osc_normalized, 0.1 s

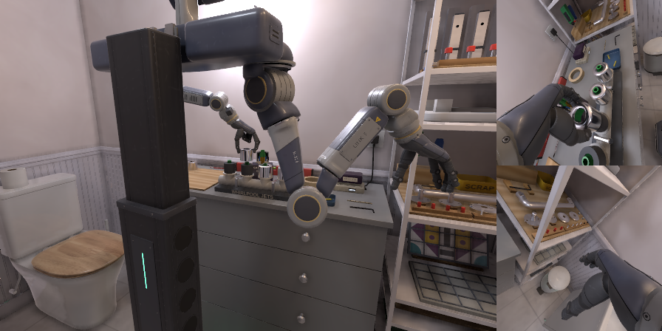R 209 -565 188, 0 1 -100, 50 -87 -1, 96, tips 15 -12 123, 21 106 124, 4 106 125, -13 107 122, -28 104 102. L 425 47 193, 0 0 -100, -67 74 0, 52, tips 15 -12 124, 23 -79 126, 6 -79 125, -10 -43 55, -22 -42 51. Base. Camera -524 -485 388, 85 47 -24, 48 -88 -1

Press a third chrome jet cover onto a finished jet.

[0.000, 0.000, 0.000, 0.000, 0.000, 0.000, -1.00, 0.000, 0.000, 0.000, 0.000, 0.000, 0.000, 0.000, 0.000, 0.000, 0.000, 0.000, 0.000, 0.000, 0.000, 0.000, 0.000, 0.000, 0.000, 0.000, 0.000, 0.000, 0.22, 0.000, 0.000, 0.000, 0.000, 0.000, 0.000, 0.000, 0.000, 0.000, 0.000, 0.000, 0.000, 0.000, 0.000, 0.000, 0.000, 0.000, 0.000]
